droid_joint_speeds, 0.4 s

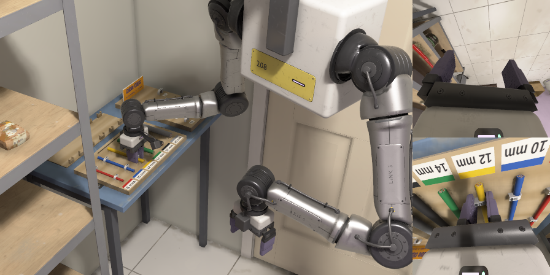R joints -20 10 32 103 18 -91 42, 227 -478 832, 0 -1 -100, 94 34 0, 21. L joints 18 33 -64 125 31 -101 71, 275 111 932, 0 0 -100, 0 100 0, 94. Torso joints 524. Base. Camera 1010 741 1903, -55 -61 -57, -75 66 2

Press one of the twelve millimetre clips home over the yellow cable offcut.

[-0.01, 0.00, 0.00, 0.00, 0.01, 0.02, -0.01, 0.63, 0.00, 0.00, 0.00, 0.00, 0.00, 0.00, 0.00, 0.00, 0.001, 0.000, 0.000, 0.000]
